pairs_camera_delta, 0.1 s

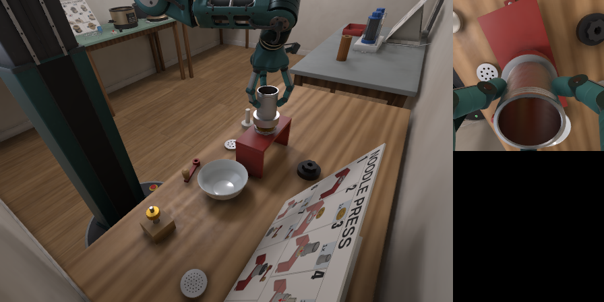R 113 -145 664, 5 77 64, 9 63 -77, 51, tips 0 -34 152, 31 18 152, -28 16 152. Base. Camera 526, -5 -77 -64

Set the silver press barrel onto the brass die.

position x=+1 y=+7 z=+6 rotation rx=+0.0 ry=-0.8 rz=-0.6 grip=-15 thumb thumb_x=+0 thumb_y=+18 thumb_z=-6 index index_x=-20 index_y=-17 index_z=-10 middle middle_x=+18 middle_y=-10 middle_z=-7
